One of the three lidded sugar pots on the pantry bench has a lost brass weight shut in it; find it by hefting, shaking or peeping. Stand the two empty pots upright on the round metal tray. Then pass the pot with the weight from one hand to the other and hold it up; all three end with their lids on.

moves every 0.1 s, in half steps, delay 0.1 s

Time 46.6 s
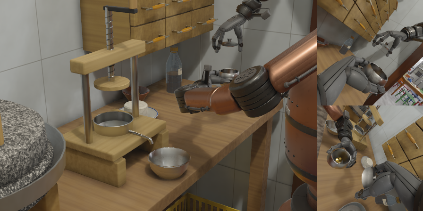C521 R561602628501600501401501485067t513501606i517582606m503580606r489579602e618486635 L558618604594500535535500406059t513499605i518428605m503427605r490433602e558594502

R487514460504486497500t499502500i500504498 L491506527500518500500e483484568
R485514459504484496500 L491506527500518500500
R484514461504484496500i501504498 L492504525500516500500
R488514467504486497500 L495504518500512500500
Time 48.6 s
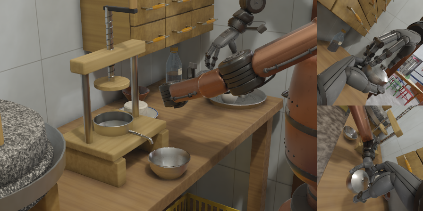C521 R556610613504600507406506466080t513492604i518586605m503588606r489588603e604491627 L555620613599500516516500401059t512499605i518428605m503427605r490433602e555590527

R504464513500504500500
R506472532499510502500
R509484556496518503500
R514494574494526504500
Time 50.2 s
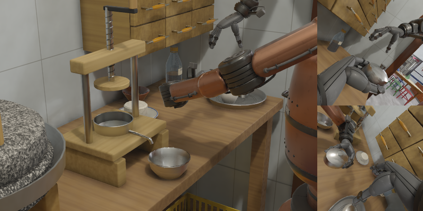C521 R561601639500600500400500497080t513489603i518589604m503589606r489590603e621487640 L556620613599500516516500401059t513499605i517428605m503427605r490433602e555590527

hold
hold
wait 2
Lt501473498i500518498r500503500
hold
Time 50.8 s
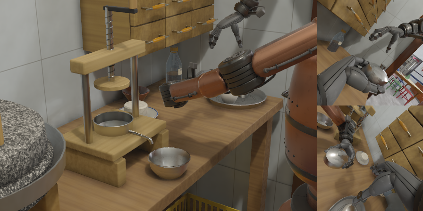C521 R561601639500600500400500497080t513489603i518589604m503589606r489590603e621487640 L556620613599500516516500401059t513499605i517428605m503427605r490433602e555590527

hold
hold
hold
hold
hold
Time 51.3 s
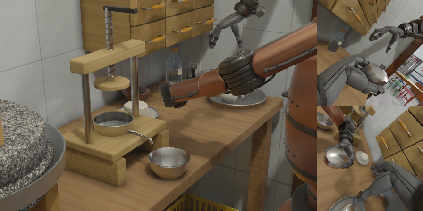C521 R561601639500600500400500497080t513489603i518589604m503589606r489590603e621487640 L556620613599500516516500401059t513499605i518428605m503427605r489433602e555590527

hold
hold
hold
hold
hold
hold
hold
hold
hold
hold
hold
hold
hold
hold
hold
hold
hold
hold
hold
hold
hold
hold
hold
hold
hold
hold
hold
hold
hold
Lt500473499
hold
hold
hold
hold
hold
hold
hold
hold
hold
hold
hold
hold
Lt502473499i499518498m501511499r500503499
hold
hold
hold
hold
hold
hold
hold
hold
Lt503473499
hold
hold
hold
hold
hold
hold
hold
hold
hold
hold
hold
hold
hold
hold
hold
hold
hold
hold
hold
hold
hold
hold
Lt501473499r501503500
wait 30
Lt500473498r500502500
hold
hold
hold
hold
hold
hold
hold
hold
hold
hold
Lt502473499r500503500
hold
hold
hold
hold
hold
hold
hold
hold
hold
hold
Lt503473499i498518498
hold
hold
Lr501501500
hold
hold
hold
hold
hold
hold
hold
hold
Lt500473499i500518498r500502500
done
